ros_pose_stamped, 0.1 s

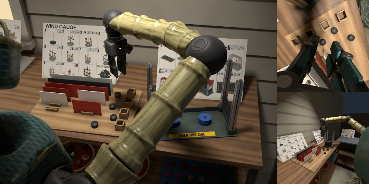R 693 30 251, -1 -1 -100, -87 49 1, 26. Base. Camera -322 -611 1040, 70 38 -61, 45 -89 -3
pose: {position: {x: 0.6929, y: 0.0299, z: 0.2513}, orientation: {x: 0.504, y: -0.864, z: 0.000, w: 0.006}}
gripper: {position: 0.0260}
base: {forward: 0.0000, left: 0.0000, turn_left: 0.000}

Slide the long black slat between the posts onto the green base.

pose: {position: {x: 0.7022, y: 0.0829, z: 0.2291}, orientation: {x: 0.570, y: -0.822, z: -0.001, w: 0.000}}
base: {forward: 0.0001, left: 0.0000, turn_left: 0.000}
